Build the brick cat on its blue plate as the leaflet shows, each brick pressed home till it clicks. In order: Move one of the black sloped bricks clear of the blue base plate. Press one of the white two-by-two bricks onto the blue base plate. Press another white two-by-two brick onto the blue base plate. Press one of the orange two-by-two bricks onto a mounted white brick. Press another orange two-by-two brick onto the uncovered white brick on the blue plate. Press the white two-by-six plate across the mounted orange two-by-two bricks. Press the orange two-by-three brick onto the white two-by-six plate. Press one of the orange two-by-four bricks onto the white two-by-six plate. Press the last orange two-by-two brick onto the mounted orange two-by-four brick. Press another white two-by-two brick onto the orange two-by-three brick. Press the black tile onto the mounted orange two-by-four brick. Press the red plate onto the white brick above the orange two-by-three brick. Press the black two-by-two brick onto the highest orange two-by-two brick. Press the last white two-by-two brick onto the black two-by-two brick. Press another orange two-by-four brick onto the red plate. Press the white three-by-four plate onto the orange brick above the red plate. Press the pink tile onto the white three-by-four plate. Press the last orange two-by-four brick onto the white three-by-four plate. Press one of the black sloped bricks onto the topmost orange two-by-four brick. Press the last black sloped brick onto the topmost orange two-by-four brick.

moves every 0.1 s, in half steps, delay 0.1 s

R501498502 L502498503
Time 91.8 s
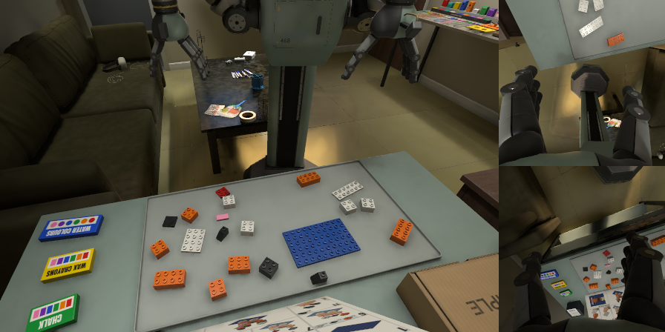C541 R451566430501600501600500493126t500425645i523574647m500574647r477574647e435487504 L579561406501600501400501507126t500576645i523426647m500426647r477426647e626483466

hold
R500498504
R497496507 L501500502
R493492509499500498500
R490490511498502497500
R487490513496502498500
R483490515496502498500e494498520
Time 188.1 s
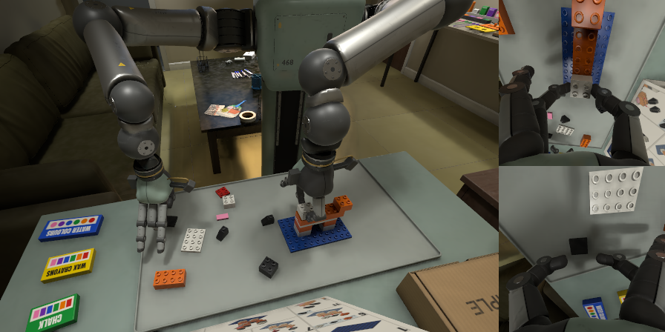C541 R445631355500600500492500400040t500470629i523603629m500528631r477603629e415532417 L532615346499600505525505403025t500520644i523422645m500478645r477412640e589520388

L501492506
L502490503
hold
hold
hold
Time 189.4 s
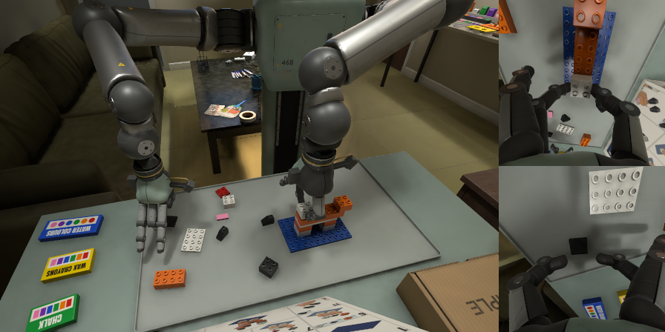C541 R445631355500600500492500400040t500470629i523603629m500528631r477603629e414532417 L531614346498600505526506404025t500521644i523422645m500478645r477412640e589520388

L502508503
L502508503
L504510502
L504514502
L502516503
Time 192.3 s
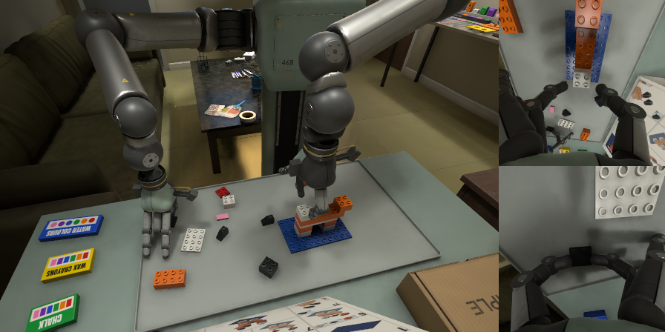C541 R446639356500600500492500400025t500477628i523599633m500520630r477599633e415536416 L531609346498600505526506404044t500531645i523398629m500470647r477400632e589517389

R502486503i500497502r500497502e503490498 L514498512
R505470501498498501500r500494505e503482501 L529496525
R523452500t500504499i500501500m500494498r500494504 L550492545e562478502
R544442499500496500500i500501500m500493498r500493505 L568490559
R573448498500492500500i500499500 L581494568
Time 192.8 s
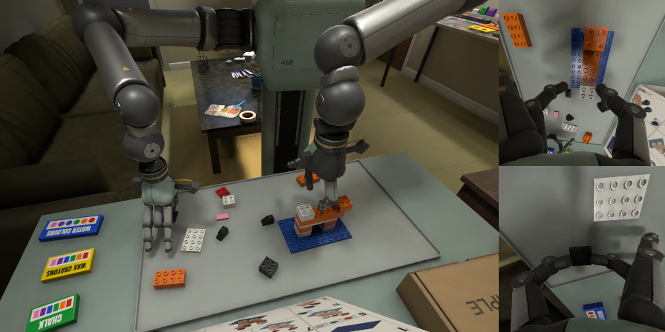C541 R447633356500600500493500400025t500477629i523592638m500520630r477593637e415532416 L537608351499600505526505404044t500531645i523397629m500470647r477400631e598514389

R597458495501492502500i500497502r500493504 L584500571
R611466494501490502500i500497502e556472445 L585508572
R617470493500490500500m500494497r500494503e561470447 L584516573
R617468493500490500500r500495503 L581524573502500499500
R616468495500490500500m500495498r500496502 L580530571
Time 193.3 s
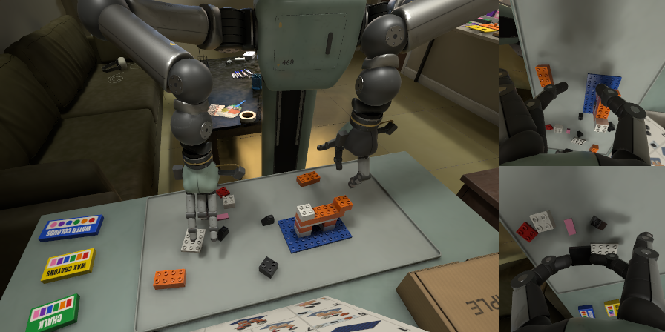C541 R477621353500600500503500400025t500476629i523587641m500519631r477584642e427525405 L562610372498600505526505404044t500531645i523397629m500470647r477400631e626512394

R615470496499490498500 L577530566
R614470495499488498500i500503498r500499500e583480455 L569528561e566514528
R615470494500488500500e589476458 L551522546e546508522
R615470494500490500500e595474464 L534512529
R615474494499490498500i500503498r500501500e603466473 L516506516
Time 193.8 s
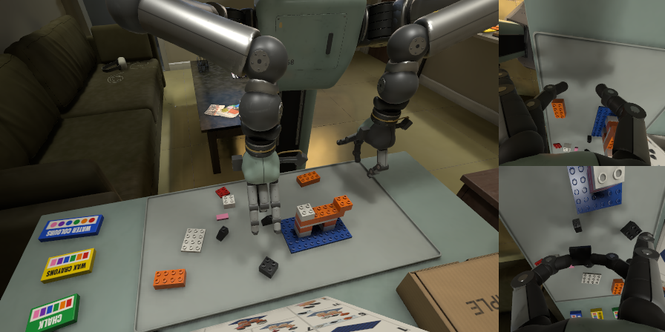C541 R509613351499600500513500401025t500477629i523588641m500519631r477580644e448519392 L580617387498600505526505404044t500531645i523397629m500470647r477400631e645516401

R612478493499490498500e603474478
R609490495500490500500e602494479
R603508496500490500500e597512479
R582526497499492498500e577522481
R555536498499494498500
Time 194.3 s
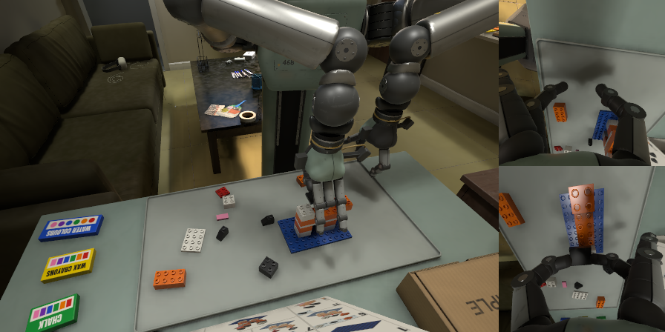C541 R539611349499600500523500403025t500477629i523590639m500519631r477582644e476514386 L581618388498600505526506404044t500531645i523397629m500470647r477400631e647516402

R525534499 L498498501
R505522501
R497510502
hold
hold
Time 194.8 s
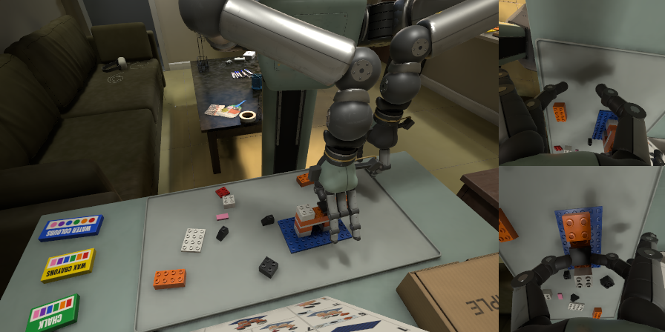C541 R544618349500600500524500403025t500477629i523590639m500519631r477581644e483519383 L581618388498600505526506404044t500531645i523397629m500470647r477400631e647516402

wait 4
R497498502 L497498502
hold
R497500502 L497498502
hold
hold
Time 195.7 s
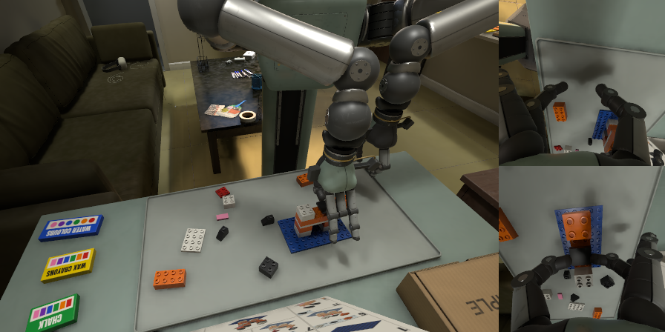C541 R544618349500600500524500403025t500477629i523590639m500519631r477581644e482519383 L581618388498600505526506404044t500531645i523397629m500470647r477400631e647516402

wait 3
R497500502502502499500
R496504500
R496506500502502499500
R498506501
R498506501
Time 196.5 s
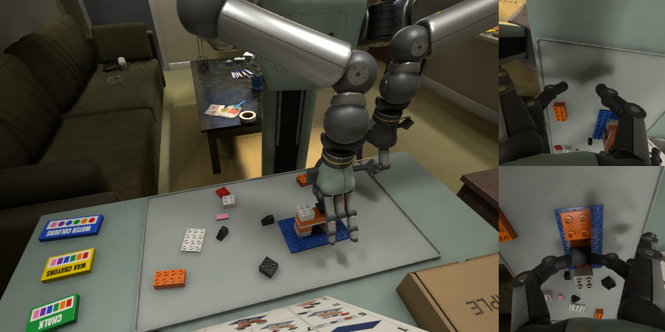C541 R543619349500600501523501403025t500477629i523590639m500519631r477581644e482520383 L581618388498600505526506404044t500531645i523397629m500470647r477400631e647516402

R499506503
hold
L498500501
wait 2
R498508504i500501499m500493497r500501499
R498512504t500507497m500488495r500502499
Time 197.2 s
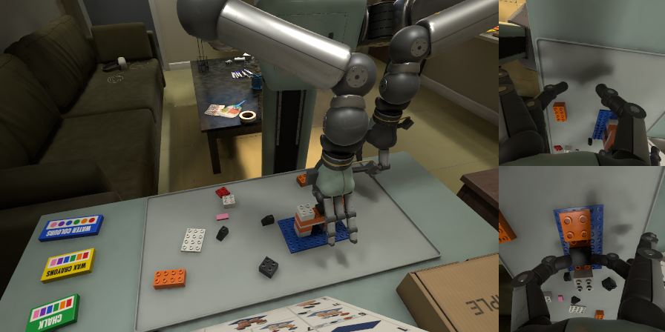C541 R543620349501600501523501403025t500477629i523590639m500520630r477581644e482521383 L581618387498600505526506404044t500531645i523397629m500470647r477400631e647516402

R498514504t500509496m500485493r500500499
R498516504i500501499r500498501
Ri500501499r500496502
hold
hold
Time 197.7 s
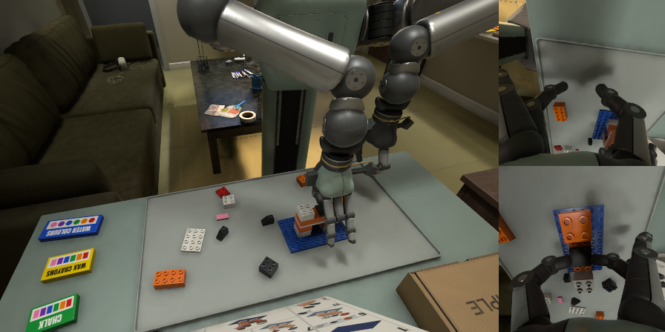C541 R543621349501600501523501403025t500477628i523587641m500520630r477581643e482522383 L581618388498600505526505404044t500531645i523397629m500470647r477400631e647516402

R498506504
R498502504t500507498i500503498m500488496
R499500503t500502499i500502499m500496499
R499498503t500499500i500501500m500501500
R498496504
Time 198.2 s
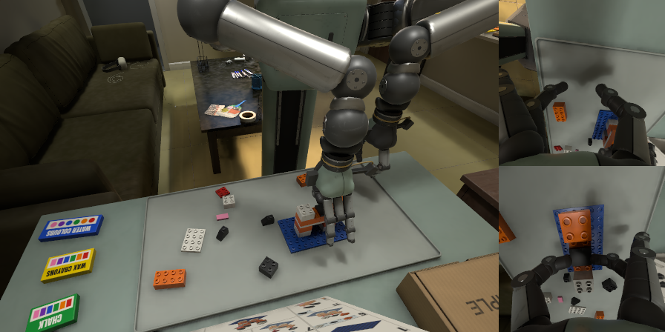C541 R543621349501600501523501403025t500477629i523584643m500520630r477579645e482522383 L581618387498600505526506404044t500531645i523397629m500470647r477400631e647516402

Rt500499500
R498498501t500498500m500502500
R498496501t500496500i500502499m500504500r500503498
R496488505500496500500t500494500i500509494m500507500r500512493
R489476509500492500500i500512491r500514492
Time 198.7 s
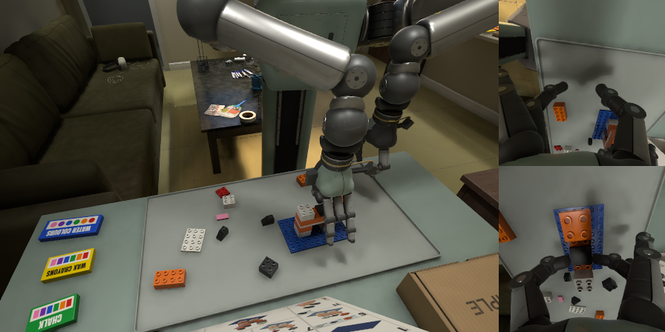C541 R543620349501600501523501403029t500475629i523585642m500522630r477579645e482521383 L581618387498600505526506404044t500531645i523397629m500470647r477400631e647516402

R471466518500476500500r500514492
R451460527498458501500i500505496r500512492e456458520
R432462534498442501500r500510492e439454527
R420468541500432500500i500511491m500501501r500507494e428460532
R416478543501428502500e425468534
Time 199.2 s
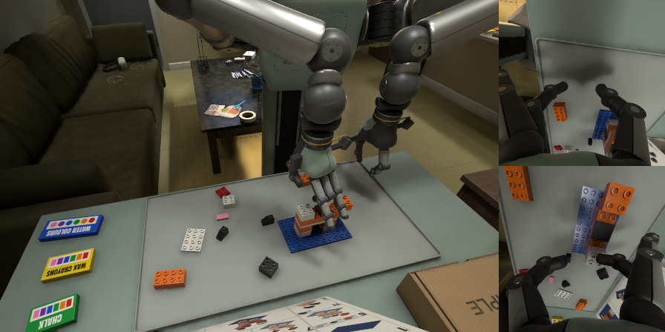C541 R531611355500600500557500418040t500470628i523593637m500528630r477599632e471512387 L581618388498600505526506404044t500531645i523397629m500470647r477400631e647516402

R415488544501426502500i500509493e426476535
R417506545501428502500e429488533
R416524543501428502500r500501499e430500531
R418538542500428500500
R416546543500426500500e421538524
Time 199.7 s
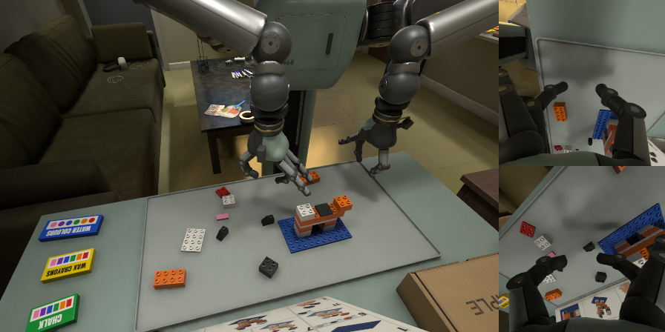C541 R508613367500600500596500474041t500470629i523602629m500529631r477602629e450507397 L581618388498600505526506404044t500531645i523397629m500470647r477400631e647516402

R417550545501426502500e417556522
R417552545501428502500e421558529
R421548543501430502500e428550536
R428542539501436502500e434556537
R446532530500450500500
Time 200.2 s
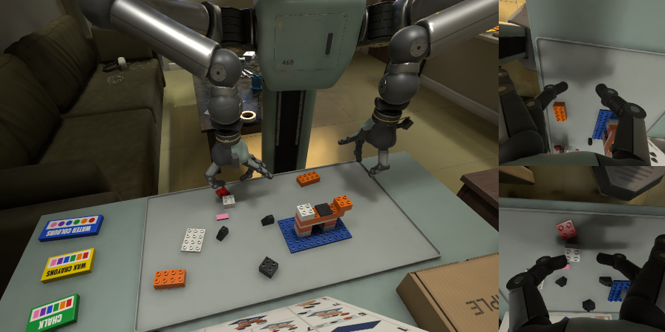C541 R486626379500600500592500540041t500470629i523603629m500529631r477602629e428520406 L581618387498600505526506404044t500531645i523397629m500470647r477400631e647516402

R465522519498468501500
R485510509498484501500
hold
hold
hold
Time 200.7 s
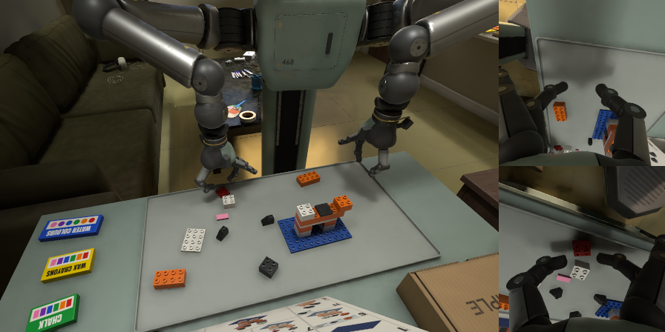C541 R479631382501600500581500558041t500470629i523603629m500529631r477602629e419527412 L581618387498600505526506404044t500531645i523397629m500470647r477400631e647516402

hold
hold
R503498501
hold
R503498501
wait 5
R501506502
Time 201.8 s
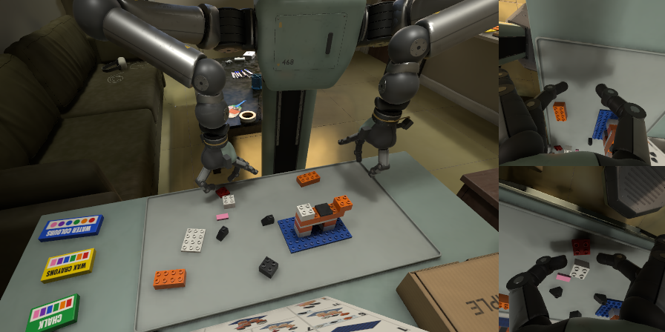C541 R479631382500600500581500558041t500470629i523603629m500529631r477602629e420526412 L581618387499600505526506404044t500531645i523397629m500470647r477400631e647516402

R501514502
R501524502501500502500
R501532502
R503528501e502530487
R501520502e499528494
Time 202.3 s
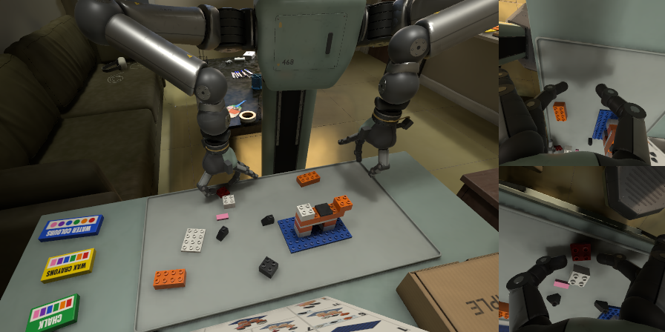C541 R479635382500600501581500558041t500470629i523603629m500529631r477603629e421529410 L581618388499600505526505404044t500531645i523397629m500470647r477400631e647516402

Re501514497
hold
R501498502
Rt500502501m500498500
Rt500506501m500495500
Rt500505500m500495500
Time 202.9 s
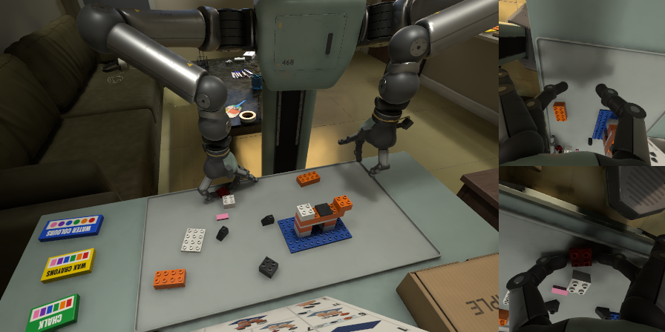C541 R479639382500600500581500558041t500470629i523603629m500528631r477603629e420532409 L581618388498600505526505404044t500531645i523397629m500470647r477400631e647516402

Rt500505500m500495500
Rm500495500
Rm500495500
Rt500502500m500495500
Rt500499499m500499499
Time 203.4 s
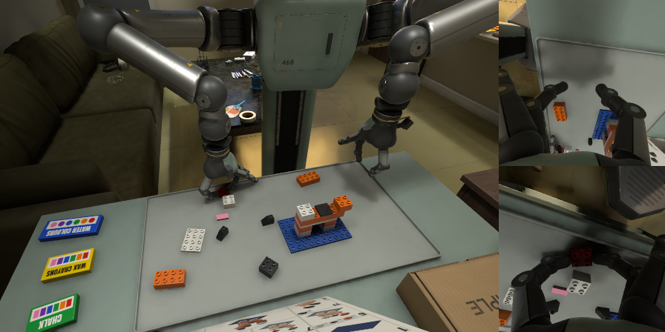C541 R479639382500600500581500558027t500476630i523603629m500521631r477603629e420532409 L581618387498600505526506404044t500531645i523397629m500470647r477400631e647516402

Rt500502498i500498502m500494497r500498502
Ri500494505r500495504
Rm500496498r500494505
Rt500503499m500495499r500494505
Ri500496503r500495504
Ri500496503r500495504
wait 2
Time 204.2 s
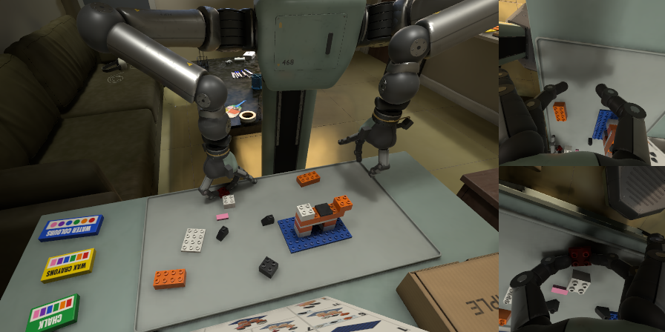C541 R479638382500600501581500558025t500476629i523596635m500519630r477598633e420532409 L581618388498600505526506404044t500531645i523397629m500470647r477400631e647516402

hold
hold
R501488502r500496503
R501474502498498501500i500498501
R510456497498494501500t500505499i500497502m500494498r500496503
R522444489500486500500t500505498i500495503m500493497r500495503
